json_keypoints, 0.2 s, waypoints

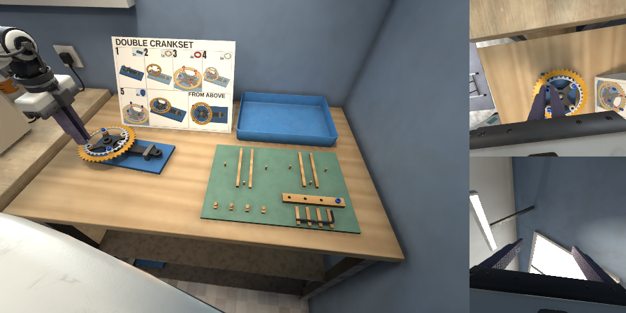R 385 -15 1883, 63 71 32, 44 2 -90, 128. L 380 619 948, 0 0 -100, 96 28 0, 12. Base. Head 22 48. Camera 143 30 1359, 62 26 -74, 38 -92 0
{"right": {"points": [309.1, -99.8, 1844.2, 352.1, -16.3, 1949.4, 417.1, -13.5, 1816.5]}, "left": {"points": [380.4, 619.1, 1068.3, 395.5, 623.3, 948.3, 365.0, 614.5, 948.4]}, "base": [0.0, 0.0, 0.000], "head": [0.391, 0.836]}

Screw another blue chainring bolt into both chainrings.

{"left": {"points": [381.1, 619.6, 1059.3, 394.0, 623.0, 939.3, 368.3, 615.5, 939.4]}}
